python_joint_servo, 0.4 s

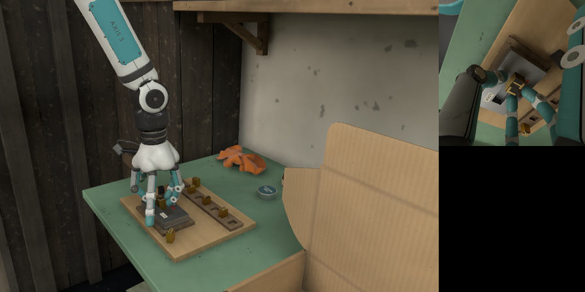R joints -12 48 107 -3 23 13, 558 101 57, 5 -1 -100, 100 2 5, 30, tips 0 -23 146, 107 -35 134, 14 19 147, -13 19 147, -113 -36 129. Torso joints 781. Camera 493 -635 478, 25 90 -36, 96 -27 2
arm.servo_j([-0.207, 0.830, 1.870, -0.045, 0.394, 0.225])
arm.gripper.move(0.030)
arm.move_thumb(0.000, -0.023, 0.146)
arm.move_index(0.107, -0.035, 0.134)
arm.move_middle(0.014, 0.019, 0.147)
arm.move_ring(-0.013, 0.019, 0.147)
arm.move_little(-0.113, -0.036, 0.129)
torso.move(0.781)

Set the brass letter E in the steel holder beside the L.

arm.servo_j([-0.218, 0.785, 1.874, -0.067, 0.436, 0.193])
arm.move_thumb(0.000, -0.023, 0.147)
arm.move_index(0.111, -0.036, 0.131)
arm.move_ring(-0.013, 0.019, 0.146)
arm.move_little(-0.113, -0.036, 0.130)
